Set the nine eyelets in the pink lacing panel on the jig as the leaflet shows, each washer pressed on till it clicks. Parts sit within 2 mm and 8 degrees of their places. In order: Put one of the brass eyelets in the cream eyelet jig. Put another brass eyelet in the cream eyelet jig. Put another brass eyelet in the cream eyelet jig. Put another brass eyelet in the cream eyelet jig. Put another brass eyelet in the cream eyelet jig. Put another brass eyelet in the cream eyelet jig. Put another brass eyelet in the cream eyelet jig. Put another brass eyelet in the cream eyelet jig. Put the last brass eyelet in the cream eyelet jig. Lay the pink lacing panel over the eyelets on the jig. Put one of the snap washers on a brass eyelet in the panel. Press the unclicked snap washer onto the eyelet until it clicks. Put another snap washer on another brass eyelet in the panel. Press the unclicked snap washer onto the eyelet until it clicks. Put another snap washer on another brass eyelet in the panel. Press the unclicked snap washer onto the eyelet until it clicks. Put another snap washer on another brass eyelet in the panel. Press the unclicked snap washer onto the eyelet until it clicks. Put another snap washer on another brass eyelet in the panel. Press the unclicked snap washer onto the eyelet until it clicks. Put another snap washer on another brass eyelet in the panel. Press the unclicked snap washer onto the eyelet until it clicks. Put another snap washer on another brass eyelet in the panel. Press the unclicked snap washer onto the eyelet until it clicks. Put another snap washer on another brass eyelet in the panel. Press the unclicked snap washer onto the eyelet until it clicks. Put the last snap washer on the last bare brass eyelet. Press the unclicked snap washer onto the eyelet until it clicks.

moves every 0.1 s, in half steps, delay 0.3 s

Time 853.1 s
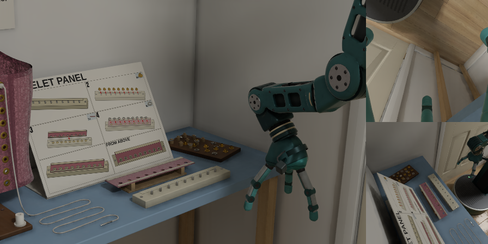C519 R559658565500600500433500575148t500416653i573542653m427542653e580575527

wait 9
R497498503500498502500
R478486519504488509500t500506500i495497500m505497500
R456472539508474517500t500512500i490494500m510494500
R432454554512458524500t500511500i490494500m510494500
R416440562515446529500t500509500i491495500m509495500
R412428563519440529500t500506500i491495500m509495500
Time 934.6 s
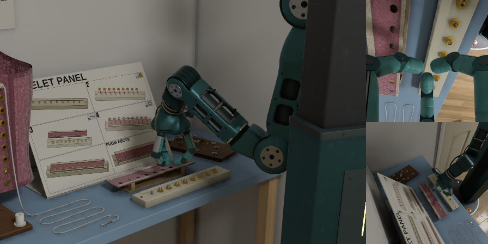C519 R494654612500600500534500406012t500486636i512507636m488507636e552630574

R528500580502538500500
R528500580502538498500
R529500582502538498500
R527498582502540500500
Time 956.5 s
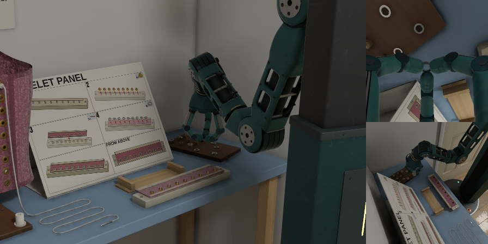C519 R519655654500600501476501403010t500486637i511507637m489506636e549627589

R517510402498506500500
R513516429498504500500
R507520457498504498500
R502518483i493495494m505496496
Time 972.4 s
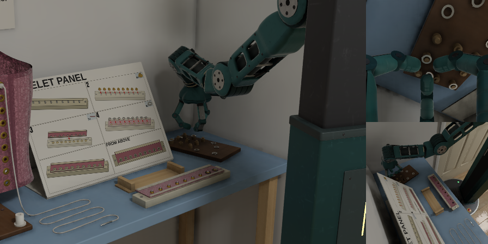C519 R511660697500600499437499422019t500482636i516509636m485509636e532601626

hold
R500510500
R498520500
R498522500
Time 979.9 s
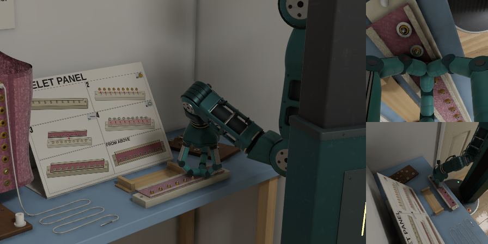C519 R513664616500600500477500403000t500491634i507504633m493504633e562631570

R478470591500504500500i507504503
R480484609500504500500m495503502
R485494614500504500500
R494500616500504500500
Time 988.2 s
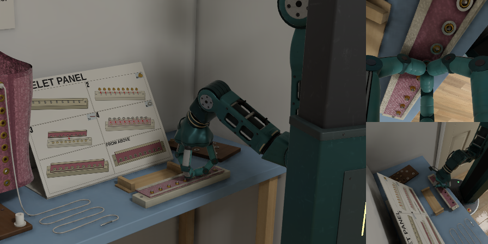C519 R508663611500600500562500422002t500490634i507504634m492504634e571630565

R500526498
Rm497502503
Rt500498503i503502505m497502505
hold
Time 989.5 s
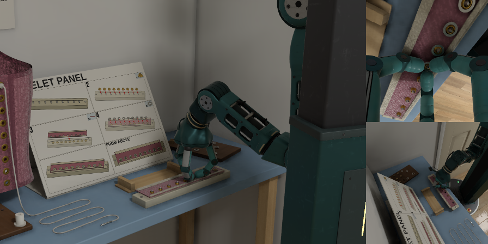C519 R508662612500600500562500422014t500485639i514508641m487508641e570631565

R526478578500528500500
R530488594500530500500
R533494599500532498500
R535498601500532498500
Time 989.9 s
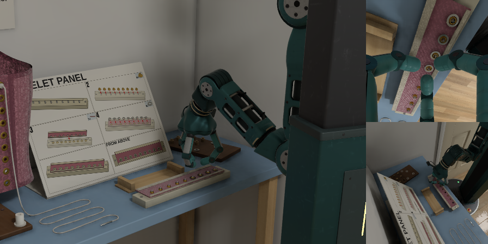C519 R511656622499600500551500414020t500482637i516509637m484509637e564631569

R533500599502532500500
R533502599502530500500
R532504597502530500500
R531510591502530500500
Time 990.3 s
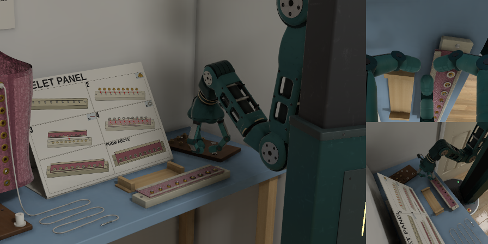C519 R518655642499600499530499405020t500482636i516509637m484509637e557630579

R527520580502528498500
R519530557502522498500
R511534532502516500500
R503528512
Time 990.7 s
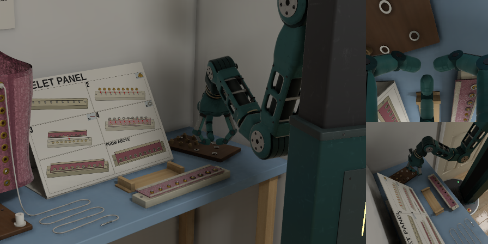C519 R524658661500600499509499400020t500482636i516509637m484509637e553627590

R500518502
R500508500
hold
hold
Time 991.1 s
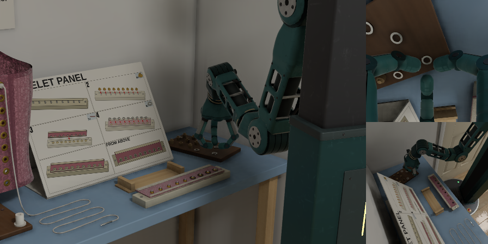C519 R526663665500600500502500400020t500482636i516509637m484509637e553627592

R500502500
R498510498500502500500
R497520497
R498522498500502500500
R500518500
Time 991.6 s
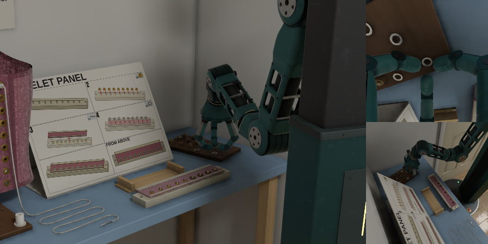C519 R526664665500600500502500400020t500482636i516509637m484509637e553627591

R500510500
hold
hold
Rt500505500i495497500m504497500
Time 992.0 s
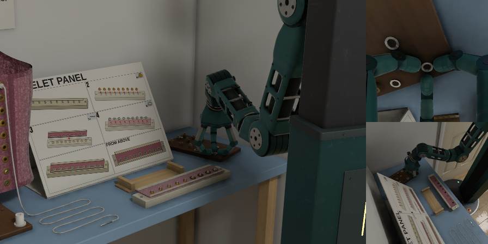C519 R526668665500600500501500400020t500482636i516509637m484509636e554627590

hold
Rm504497500
Rt500504500i495497500m504497500
Rt500499500i499500500m504497500
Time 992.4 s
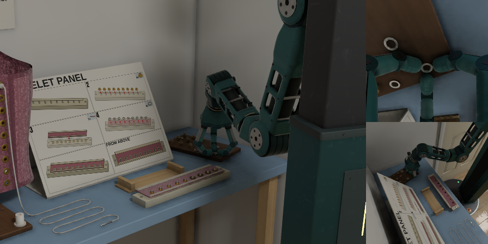C519 R526668665500600500501500400013t500485636i513508637m487508637e554627590

Rt500500499i498499499m501499499
Rt500502497i495497496m504498496
Rt500504497i494497495m505497495
R500492500
R500476500i493496495m506497496
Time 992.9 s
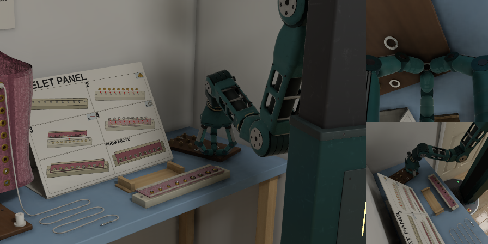C519 R526668665500600500501500400010t500486636i512507637m489506637e554627590

R495454489500492500500
R486440466500480500500i494496496
R476446438500472500500
R466466413500468500500i493496495
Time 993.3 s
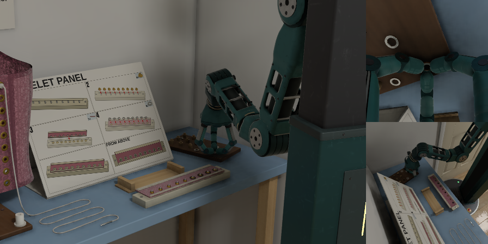C519 R526664665500600500501500400010t500486636i512507637m489506637e553627591

R461484400500466500500t500505497i492495494m507496495
R460494396498464500500i491495494
R460500396498464498500
R460502396498466498500
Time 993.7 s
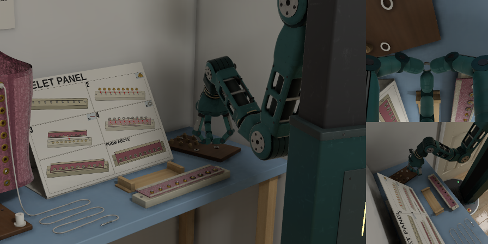C519 R520655651500600501521501402010t500486636i512507637m489506637e555629582

R460502396498466500500
R460502396498466502500
R461506402498466500500
R465510411498470500500
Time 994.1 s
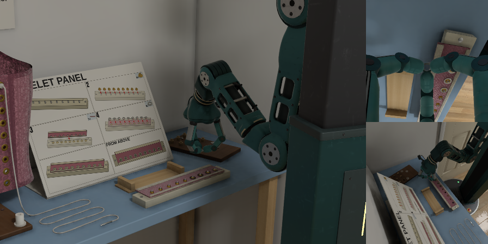C519 R512655630501600501545500411010t500486636i512507637m489506637e561631572

R472516432498476500500
R482520459498484500500
R491520479498492500500
R496514493
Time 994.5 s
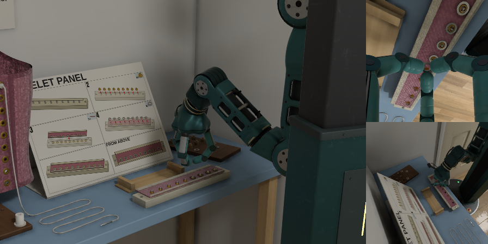C519 R505656610500600501564501423010t500486636i512507637m489506637e566631568

R500508498
R500504500498500500500
hold
hold
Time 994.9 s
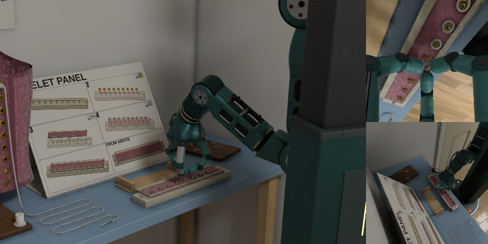C519 R503659606500600501568500427010t500486636i512507637m489506637e568631567

hold
R500510500t500509494i486492489m513493490
R500522500t500514489i480489482m519489483
R500524500t500515488i479488480m520489482
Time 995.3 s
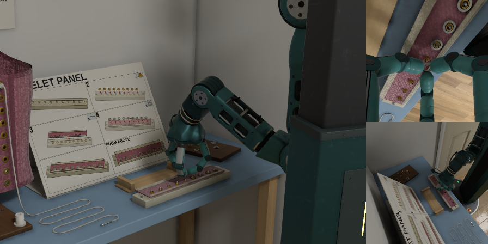C519 R503660606500600500568500427010t500486636i512507637m489506637e568631567

R500518500t500511493i485492488m514492489
Rt500504498i494497497m505497497
Rt500499500i501500500m499500500
R500500500t500498500i501501500m499501500
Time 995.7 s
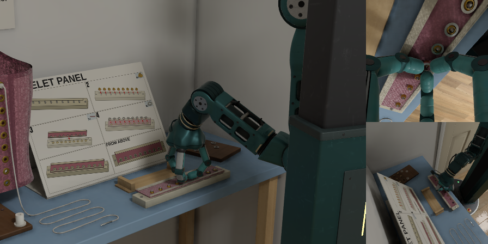C519 R503664606500600500568500427010t500486636i512507637m489506637e570631566

Ri502501500m498501500
Ri502501500m498501500
Rm498501500
R500496502
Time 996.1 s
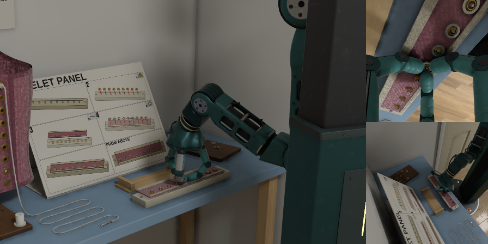C519 R503664606500600500568500427013t500485636i513508637m488507637e570631566

R500490502t500503500i497498499m503498499
Rt500502499i497498498m503498498
Rt500506496i491495494m509495494
Rt500501500i499499500m501499500
Rt500504498i495497497m505497497
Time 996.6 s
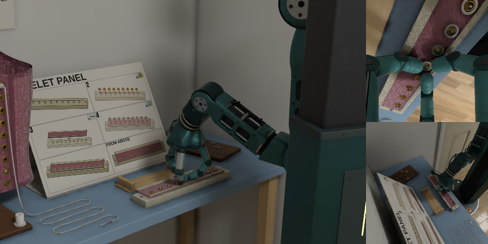C519 R503663607500600500568500427010t500486636i512507636m489507636e569631566

Rt500499503i502501503m498501503
Rt500501500i498499499m502499499
R500504500t500499502i502501502m497502502
R500508500t500499501m498501502
R500522500
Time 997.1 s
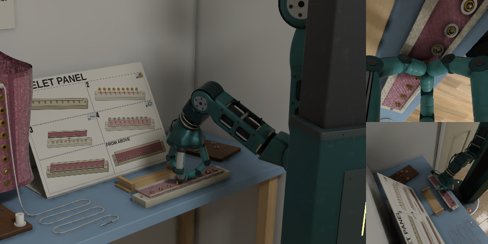C519 R503663607500600500568500427003t500489636i508505635m492505635e569631566

R500530500
R502528500500500500500
hold
Rt500499501i500500501m500500501
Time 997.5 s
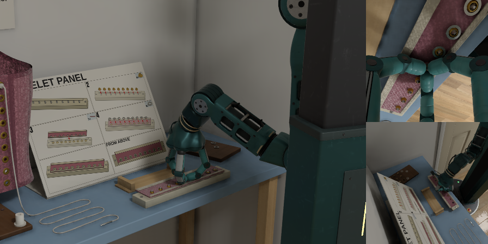C519 R503665607499600500568501427005t500489635i510506635m491505635e570630566

Rt500502500i497498499m504498499
R502520500t500504499i493496497m507496497
R502510500t500502500i496498499m504498499
R502496500t500500501i497498500m503498500
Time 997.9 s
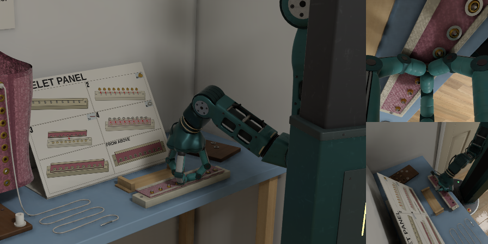C519 R503665607499600501568501427005t500489633i510506633m490506634e571630566

R502486500
R500476502i498499499m502499499
R503464514500510500500t500499501i502501501m498501501
R505456530500522500500t500495501i505503501m495503501
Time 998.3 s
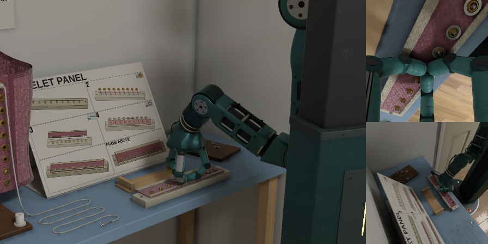C519 R503664607500600500568500427002t500490634i508505634m492505634e570631566

R509462555500534500500t500492502i507504502m493504502
R510474580500538500500
R513488591500540498500i504502501m496502501
R515494593500540498500
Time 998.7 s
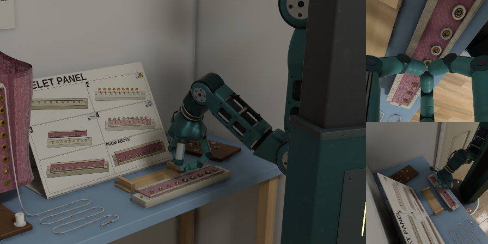C519 R504656613499600500557500418011t500486635i512507635m488507635e564631569

R515498593502542500500
R515500593502542500500
R515500593502540500500
R515500593502540500500
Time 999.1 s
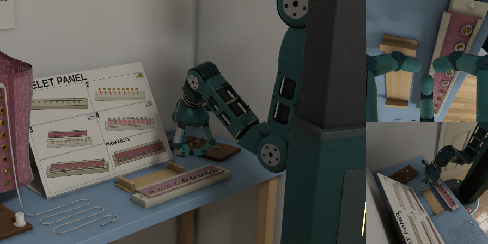C519 R507654632500600499531499405019t500482636i515509636m485509636e555630577

R513500593502540500500
R513502593502540500500
R515508591502540500500
R514516587502540500500
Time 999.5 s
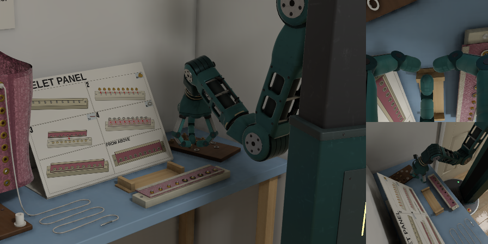C519 R510655651500600499502499400019t500482636i516509636m485509636e548627589

R510530570502536500500
R507538548502530500500
R505534523502518500500
R502524508502508500500
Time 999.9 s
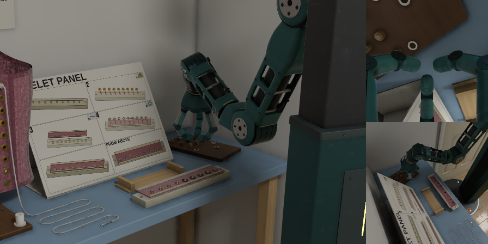C519 R512658669500600500475499403019t500482636i516509636m485509636e543622600

hold
R500504498500500500500
hold
hold
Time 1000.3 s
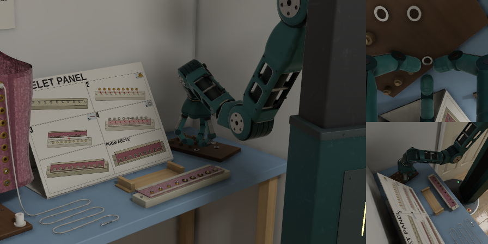C519 R513663672500600500466500406019t500482636i516509636m485509636e542621602

R500510498
R500520498
R500522500
R500518500
R500510500
R500504500
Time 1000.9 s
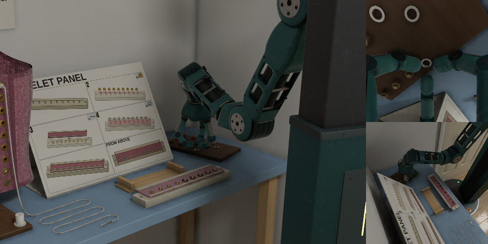C519 R513666672500600500466500406019t500482636i516509636m485509636e543622601

hold
Rt500505500i496498500m504498500
hold
Rt500505500i496498500m504498500
Rt500504500i496498500m504498500
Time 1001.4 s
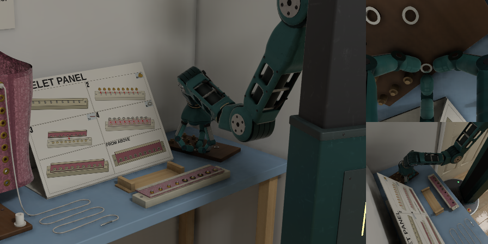C519 R513668672500600500466500406019t500482636i516509636m485509636e543622601

Rt500504500i496498500m504498500
Rt500500499i498499499m502499499
Rt500502497i495497496m505497496
Rt500505495i493496493m508496493
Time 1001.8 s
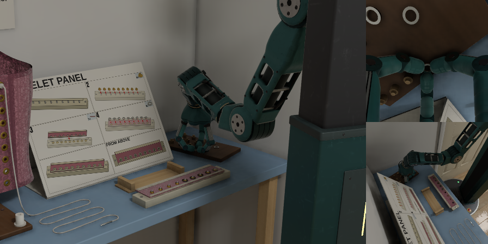C519 R513668672500600500466500406010t500487637i512507637m488507637e543622601

R500492500i492495493
R500476500
R498456490500492500500
R494440473500478500500
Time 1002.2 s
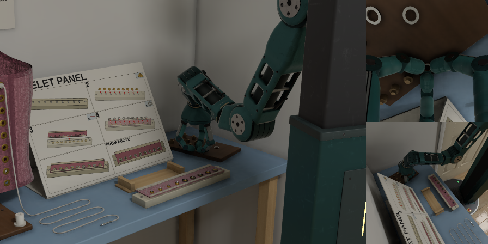C519 R513668672500600500466500406010t500487636i512507637m488507637e543622601

R488444449500466500500
R484460430500462500500
R480480414498462500500
R481492410498464500500
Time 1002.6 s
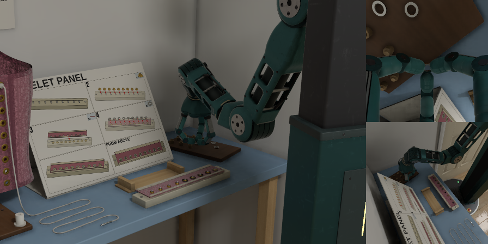C519 R512658668500600500476500403010t500487636i512507637m488507637e543623598

R481500408500464498500
R481502408500462500500
R480500410498462500500
R480500410498464500500
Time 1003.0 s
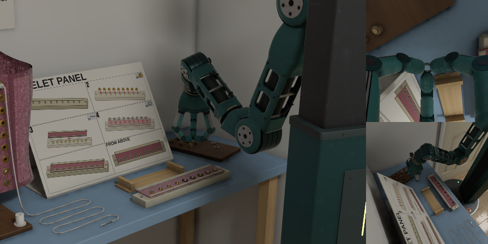C519 R508654651500600501502501400010t500487636i512507637m488507637e548627587

R480502410498464500500
R481502410498462500500
R481500410498462500500
R480502410498464500500
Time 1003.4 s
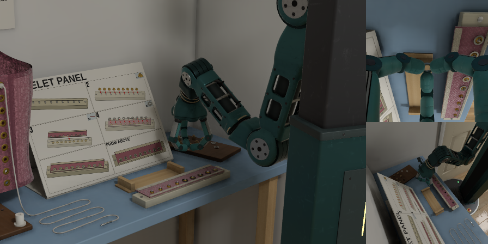C519 R504654632500600501529501404010t500487636i512507637m488507637e554630577

R480506412498464500500
R482512420498466500500
R486518438498472500500
R492522463498482500500
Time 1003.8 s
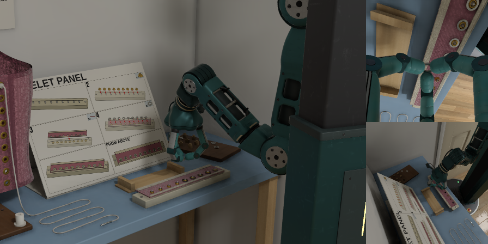C519 R500654613500600501553501415010t500487636i512507637m488507637e561631571

R496520484498490500500
R499514494
R500508500t500504497m508495493
hold
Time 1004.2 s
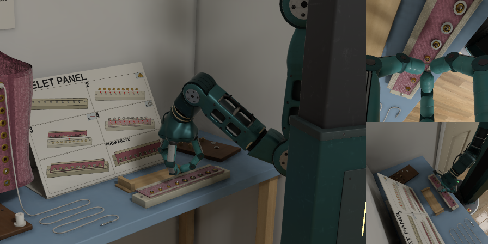C519 R498658602500600500567500426010t500487636i512507637m488507637e565631569

hold
hold
R500512500t500508495i487493489m513493489
R500524500t500513490i481489482m519489482
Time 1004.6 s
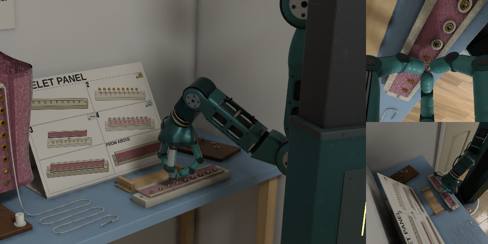C519 R498660602500600500568500426010t500487636i512507636m488507637e566631568

R500524500t500514490i480489481m520489481
R500518500t500511492i484491486m516491486
Rt500504498i494497496m506497496
Rt500499500i501500500m499500500
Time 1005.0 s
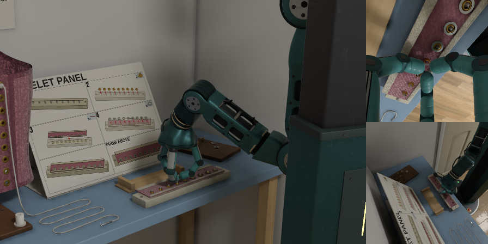C519 R498663602500600500568500426010t500487636i512507636m488507636e567631568

Rt500498500i501501500m499501500
Rt500497500i502501500m498501500
hold
hold
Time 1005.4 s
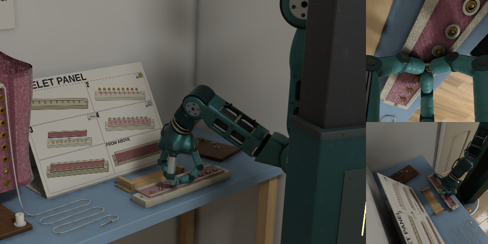C519 R498664602500600500568500426010t500487636i512507636m488507637e567631568

R500496498
R500492498t500503500i497499500m503498500
R500492500t500502499i497498498m503498498
R500496500t500507496i491495494m509495494
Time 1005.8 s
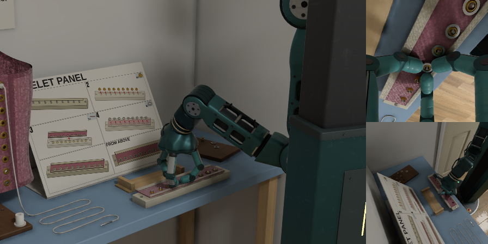C519 R498664602500600500568500426015t500484636i514508637m487508637e567631568

Rt500501499i499499499m501499499
Rt500504498i495497497m505497497
Rt500499502i502501503m498501503
Rt500501500i498499500m502499500
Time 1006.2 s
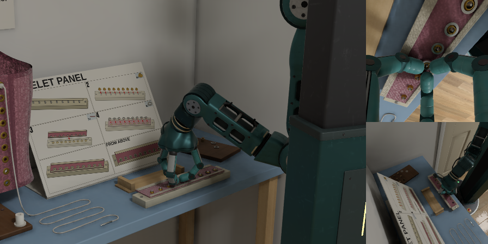C519 R498663601500600500568500426004t500489634i508505633m492505634e567631568

R500504500t500498502i502501502m498501502
R500510500
R500522500i502501502m498501502
R500530500
R502528500t500499502
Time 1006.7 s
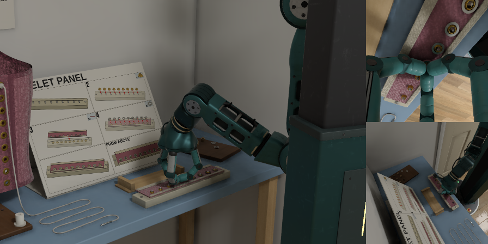C519 R498664601500600500568500426005t500489636i509505635m491505635e567631568

Rt500498502i502501503m499501502
Rt500500501i499499501m502499500
Rt500501501i498499501
Rt500501501m503499500
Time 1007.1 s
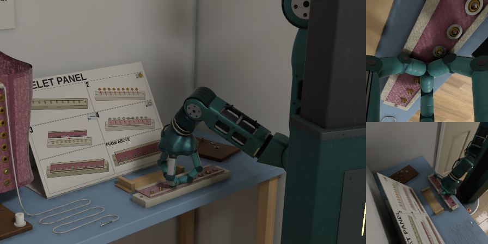C519 R497665602498600501568502426004t500489634i509505633m491505634e568631568

R502510500
R502498500
R502488500i498499501
R502478502500502500500t500501500i499499500m502499499
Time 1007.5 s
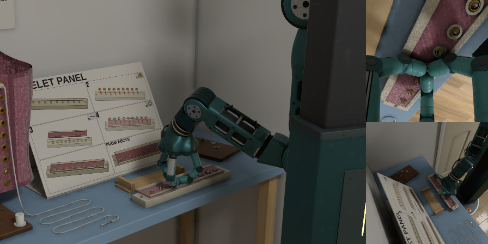C519 R498665602499600500568501426004t500490634i509505633m492505634e568631568

R504462509500510500500t500499500i501500500m499501500
R510454524500518500500t500495501i505503501m495503501
R521460555500528500500t500492502i507504502m492505502
R531472581500536498500i507504502
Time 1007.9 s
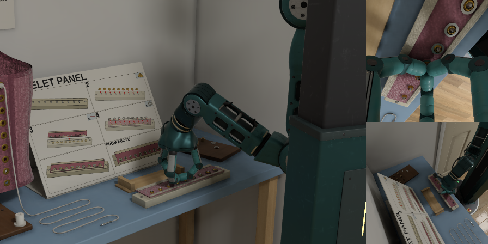C519 R498661602500600500566500425002t500490635i508505634m493504634e566631568

R538484594500540498500
R541492597500540500500
R541498599502540500500
R539500600502540498500
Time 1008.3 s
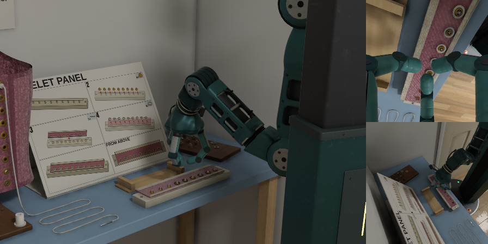C519 R504654617500600499546499411018t500482636i515509636m485509636e560631572

R539502600502540498500
R539502600502540500500
R539500600502540500500
R539500600502540500500
